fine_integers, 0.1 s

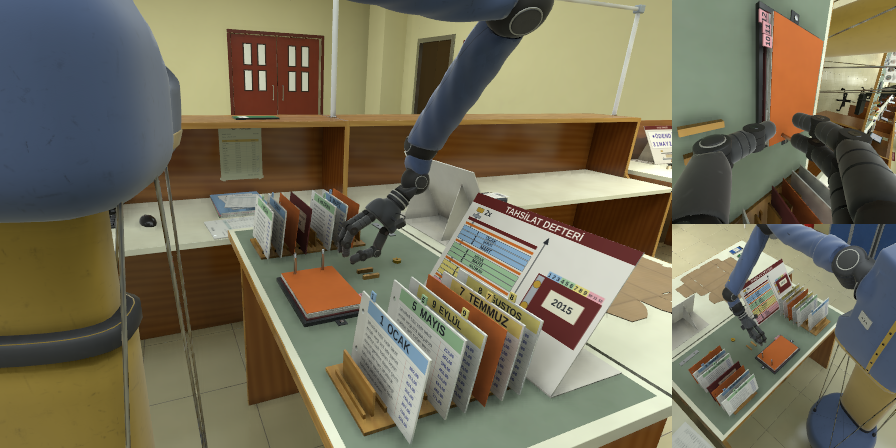R 361 -557 891, -19 68 -71, -20 68 70, 19, tips 0 -22 176, 15 20 178, -15 20 178. Base. Camera -664 -379 1333, 94 -12 -33, -12 -99 3
36113,-55724,89056,3917,-27865,-11491,1944,0,-2192,17614,1517,1984,17759,-1517,2020,17792,0,0,0

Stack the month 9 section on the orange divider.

34680,-56375,93519,4098,-28779,-9654,1940,0,-2190,17610,1517,1923,17754,-1517,2003,17763,2,2,1
